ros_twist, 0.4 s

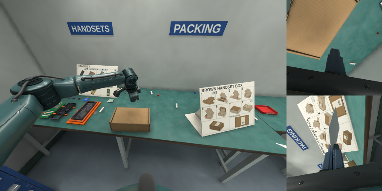R 276 -612 158, 96 21 -20, -22 8 -97, 0. L 601 78 181, 38 0 -92, 87 34 36, 0. Base. Camera 118 3 549, 82 2 -57, 3 -100 0

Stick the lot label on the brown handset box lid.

right_twist: {linear: {x: 0.000, y: 0.000, z: 0.000}, angular: {x: 0.00, y: 0.00, z: 0.00}}
right_gripper: {position: 0.000}
left_twist: {linear: {x: 0.000, y: 0.000, z: 0.000}, angular: {x: 0.00, y: 0.00, z: 0.00}}
left_gripper: {position: 0.000}
cmd_vel: {linear: {x: -0.045, y: 0.072}, angular: {z: -0.029}}
